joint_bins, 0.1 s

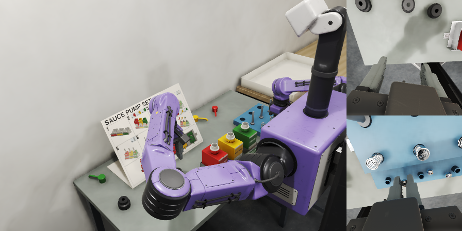R joints 135 102 32 135 -73 -105 72, 336 -351 40, 0 0 -100, -2 -100 0, 12. L joints 153 72 42 127 -33 -111 68, 387 290 219, 0 0 -100, -26 -97 0, 68. Torso joints 717. Base. Camera -245 817 925, 63 -56 -54, -69 -72 -7

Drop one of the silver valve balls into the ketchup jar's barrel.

132 115 135 131 143 126 140 23 128 128 128 128 128 128 128 184 128 128 128 128
